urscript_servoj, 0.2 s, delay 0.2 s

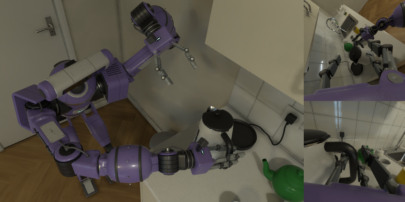R joints 135 30 -80 57 -35 16 -40, 792 332 201, 36 92 -14, 92 -38 -10, 30. L joints 25 127 72 101 -87 97 11, 532 276 424, 82 10 -56, -26 -80 -53, 90. Torso joints 256. Camera 1000 -180 924, -58 41 -70, 57 82 1
servoj([2.3645, 0.5255, -1.4035, 0.9970, -0.6030, 0.2824, -0.7065]) # right
rq_move(194) # right
servoj([0.4397, 2.2159, 1.2626, 1.7655, -1.5119, 1.6949, 0.1847]) # left
rq_move(76) # left
set_torso([0.256])

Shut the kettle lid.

servoj([2.4431, 0.5364, -1.5572, 0.9960, -0.2092, 0.2628, -0.9284]) # right
rq_move(254) # right
servoj([0.4514, 2.2198, 1.2542, 1.7624, -1.5081, 1.6952, 0.1839]) # left
set_torso([0.255])
